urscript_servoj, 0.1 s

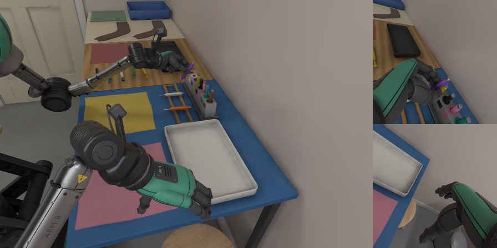R joints 41 39 -20 122 35 -99 35, 516 -210 930, 0 0 -100, 100 0 0, 96, tips 15 -12 123, 21 106 124, 4 106 125, -13 107 122, -28 104 102. L joints 29 18 -4 106 -20 -74 109, 647 354 922, 83 -10 -55, -10 -99 3, 9, tips 15 -35 124, 24 -59 125, 6 -59 125, -10 -41 58, -22 -41 53. Torso joints 206. Base. Camera 478 -461 1349, 16 75 -64, 98 -17 5
servoj([0.7202, 0.6853, -0.3487, 2.1339, 0.6029, -1.7235, 0.6059]) # right
rq_move(0) # right
set_thumb([0.015, -0.012, 0.123]) # right
set_index([0.021, 0.106, 0.124]) # right
set_middle([0.004, 0.106, 0.125]) # right
set_ring([-0.013, 0.107, 0.122]) # right
set_little([-0.028, 0.104, 0.102]) # right
servoj([0.5088, 0.3124, -0.0701, 1.8420, -0.3438, -1.2979, 1.8968]) # left
rq_move(230) # left
set_thumb([0.015, -0.035, 0.124]) # left
set_index([0.024, -0.059, 0.125]) # left
set_middle([0.006, -0.059, 0.125]) # left
set_ring([-0.010, -0.041, 0.058]) # left
set_little([-0.022, -0.041, 0.053]) # left
set_torso([0.206])
set_base([0.000, 0.000, 0.0000])

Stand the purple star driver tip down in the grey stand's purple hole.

servoj([0.4005, 0.3349, 0.0311, 1.8209, -0.3429, -0.9292, 2.0349]) # left
rq_move(255) # left
set_thumb([0.015, -0.041, 0.122]) # left
set_index([0.023, -0.056, 0.124]) # left
set_middle([0.007, -0.056, 0.124]) # left
set_ring([-0.011, -0.041, 0.058]) # left
set_little([-0.021, -0.041, 0.053]) # left
set_base([0.000, 0.000, -0.0004])
